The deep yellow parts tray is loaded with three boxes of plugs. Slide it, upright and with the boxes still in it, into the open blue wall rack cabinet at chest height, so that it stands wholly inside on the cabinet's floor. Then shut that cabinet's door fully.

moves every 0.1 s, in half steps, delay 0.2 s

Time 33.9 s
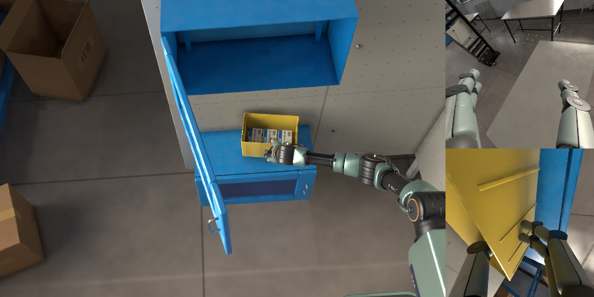C561 R526925479476581554489553416003t500487645i512509647m488504645e612857421 L547769148447559440451537579126t500575645i512426647m488426647e648771171

R503492489t500517491i500481491m500491496
hold
Rt500518490i500480490m500490495
hold
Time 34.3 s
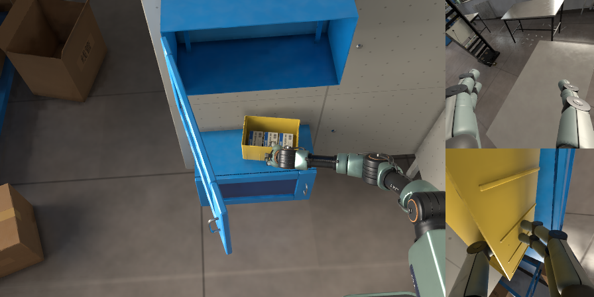C561 R526925476476581554489553416002t500487644i512509647m488504645e614857421 L547769148447559440451537579126t500575645i512426647m488426647e648771171

R502490499507500500500t500519490i500479489m500489495
hold
R502488496t500520489i500478489m500488495 L504496495e499496498
R502480496e500486500 L504486495e499486498
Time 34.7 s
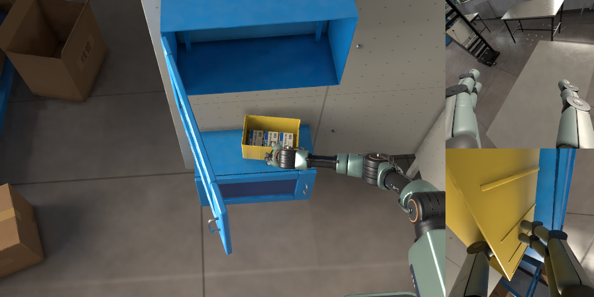C561 R526925476476580555489554416002t500487644i512509647m488504645e614857421 L547769148447559440451537579126t500575645i512426647m488426647e648771171

R502470499e500476500 L505478497e500476500
R502462499e500470500 L505470497e500468500
R502452499e500462500 L503462498e501458502
R503444498e501456502 L502454496e501446506
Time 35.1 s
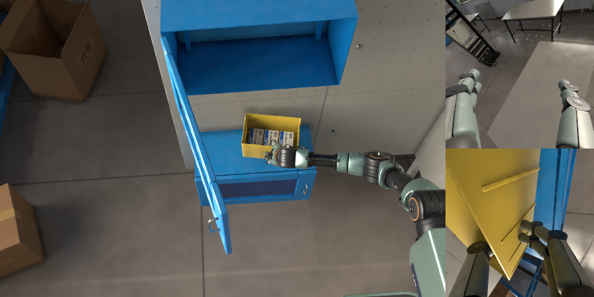C561 R526920476476580555489554416002t500487644i512509647m488504645e614853421 L547765148447559440451537579126t500575645i512426647m488426647e648767171

R503440498506500499500e503452505 L504446495e504436511
R502442496e502454503 L505448497e505440509
R501448497i500477488m500489495e501456502 L505454497e501454502
R502452496e500458500 L502460496e499460498
